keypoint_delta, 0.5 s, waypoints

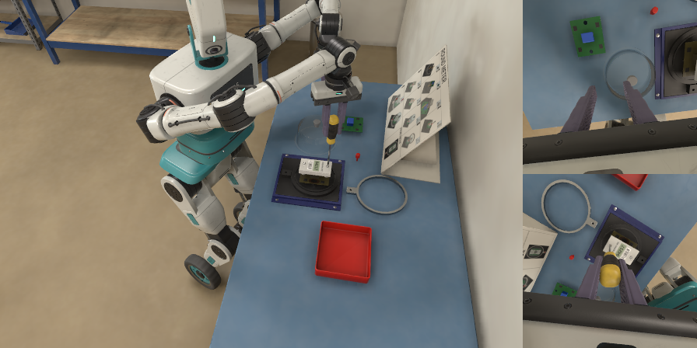R 170 816 893, 0 100 0, -99 0 -16, 29. L 178 878 1149, 0 100 0, -20 0 -98, 50. Base. Camera 1057, -4 75 67, 100 5 0

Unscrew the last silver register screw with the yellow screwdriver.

R500500498463499477537499526 L500500500 B500500500
